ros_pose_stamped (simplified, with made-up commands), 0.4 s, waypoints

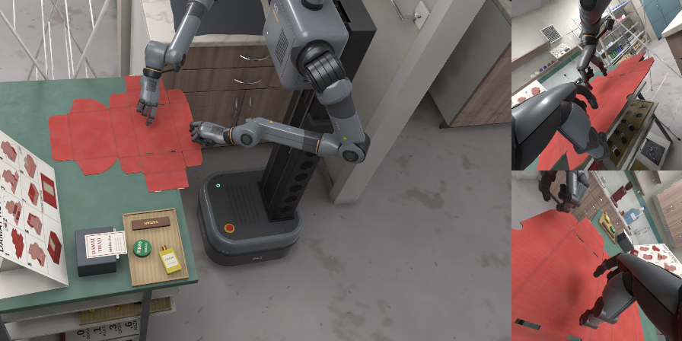R 530 -45 45, 26 3 -96, 14 99 6, 50, tips 17 0 124, 27 89 125, 6 44 74, -13 40 66. L 358 84 30, 32 -20 -92, -81 45 -38, 29, tips 17 -14 112, 27 -75 109, 6 -44 75, -13 -40 67. Base. Camera 783 1263 1580, -31 -52 -79, -95 25 20
right_pose: {position: {x: 0.5296, y: -0.0451, z: 0.0452}, orientation: {x: 0.072, y: 0.988, z: 0.023, w: 0.132}}
right_gripper: {position: 0.0498}
right_thumb: {thumb_x: 0.0168, thumb_y: 0.0000, thumb_z: 0.1238}
right_index: {index_x: 0.0274, index_y: 0.0890, index_z: 0.1251}
right_middle: {middle_x: 0.0056, middle_y: 0.0437, middle_z: 0.0744}
right_ring: {ring_x: -0.0131, ring_y: 0.0404, ring_z: 0.0664}
left_pose: {position: {x: 0.3577, y: 0.0843, z: 0.0298}, orientation: {x: -0.494, y: 0.848, z: -0.172, w: 0.090}}
left_gripper: {position: 0.0287}
left_thumb: {thumb_x: 0.0171, thumb_y: -0.0144, thumb_z: 0.1121}
left_index: {index_x: 0.0266, index_y: -0.0755, index_z: 0.1094}
left_middle: {middle_x: 0.0056, middle_y: -0.0437, middle_z: 0.0749}
left_ring: {ring_x: -0.0131, ring_y: -0.0401, ring_z: 0.0665}
base: {forward: 0.0000, left: 0.0000, turn_left: 0.000}

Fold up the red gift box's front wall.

right_pose: {position: {x: 0.5324, y: -0.0318, z: 0.0258}, orientation: {x: 0.014, y: 0.987, z: 0.019, w: 0.156}}
right_gripper: {position: 0.0506}
right_thumb: {thumb_x: 0.0167, thumb_y: 0.0016, thumb_z: 0.1239}
right_index: {index_x: 0.0276, index_y: 0.0922, index_z: 0.1251}
right_middle: {middle_x: 0.0056, middle_y: 0.0435, middle_z: 0.0749}
right_ring: {ring_x: -0.0130, ring_y: 0.0405, ring_z: 0.0664}
left_pose: {position: {x: 0.3577, y: 0.0841, z: 0.0299}, orientation: {x: -0.494, y: 0.848, z: -0.172, w: 0.090}}
left_gripper: {position: 0.0278}
left_thumb: {thumb_x: 0.0173, thumb_y: -0.0153, thumb_z: 0.1084}
left_index: {index_x: 0.0266, index_y: -0.0768, index_z: 0.1087}
left_middle: {middle_x: 0.0056, middle_y: -0.0443, middle_z: 0.0748}
left_ring: {ring_x: -0.0131, ring_y: -0.0402, ring_z: 0.0670}
